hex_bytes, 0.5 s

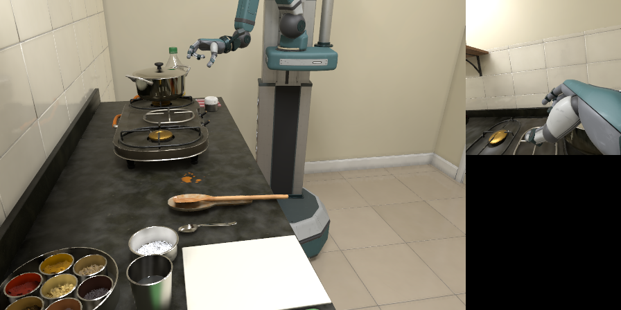R -121 238 1373, -27 53 -81, -93 -36 7, 41, tips 15 8 125, 16 87 126, 5 43 86. Base. Camera 1343, 0 41 91, 100 0 0

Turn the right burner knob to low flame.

8008008008008008000007FF7787EF81F87E7E77F8A8D8FE800800800
